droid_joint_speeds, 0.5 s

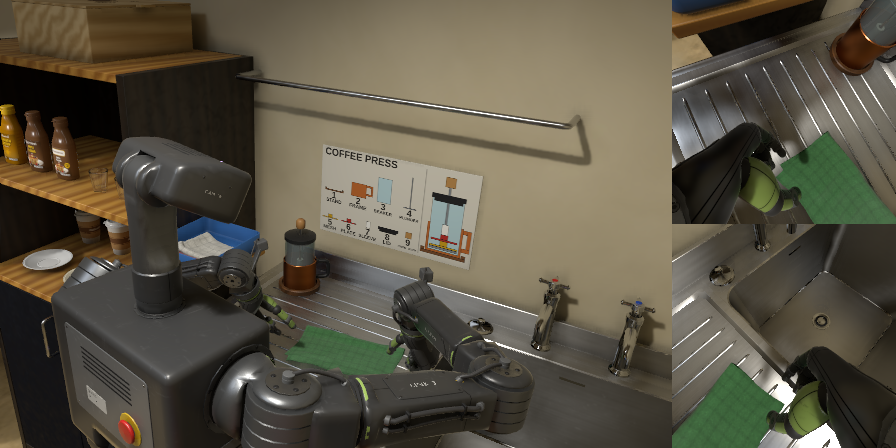R joints 82 34 -89 94 -112 73 -47, 554 -84 69, 8 63 -77, 47 -70 -53, 29, tips 15 16 125, 15 77 125, 7 43 75, -10 40 66, -21 39 59. L joints 40 50 -45 127 45 -96 164, 457 187 70, 50 -58 -65, -3 -76 65, 30, tips 15 -16 124, 15 -77 125, 7 -44 74, -10 -40 66, -21 -39 60. Torso joints 463. Base. Camera -360 -609 832, 72 57 -40, 64 -77 4

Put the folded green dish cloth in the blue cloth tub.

[0.00, 0.00, 0.00, 0.01, 0.00, 0.01, 0.01, 0.60, 0.000, -0.017, 0.000, 0.000, 0.016, 0.000, 0.000, 0.000, 0.000, 0.000, 0.000, 0.000, 0.000, 0.000, 0.000, 0.03, -0.01, -0.02, -0.01, 0.00, -0.03, -0.04, 0.59, 0.000, 0.018, 0.000, 0.000, -0.017, 0.000, 0.000, 0.000, 0.000, 0.000, 0.000, 0.000, 0.000, 0.000, 0.000, 0.000, 0.000, 0.000, 0.000]
